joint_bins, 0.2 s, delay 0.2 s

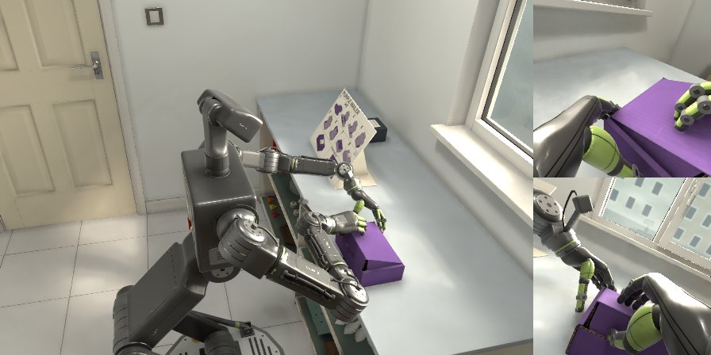R joints 58 24 -87 121 -7 -85 97, 468 25 860, 46 27 -85, 88 -3 47, 44, tips 14 17 124, 21 74 125, 4 79 125, -12 79 122, -28 74 109. L joints 53 32 -55 71 99 -54 0, 550 70 812, -34 -59 -73, -86 50 0, 96, tips 15 11 123, 21 -106 124, 4 -106 125, -13 -106 122, -28 -104 102. Torso joints 354. Base. Camera -136 -1072 1905, 22 79 -56, 97 -26 1

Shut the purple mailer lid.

133 127 133 127 150 125 125 94 128 128 128 128 128 128 128 129 128 128 128 128 128 128 128 128 128 128 128 128 128 127 254 128 128 128 128 128 128 128 128 128 128 128 128 128 128 128 129 128 128 128
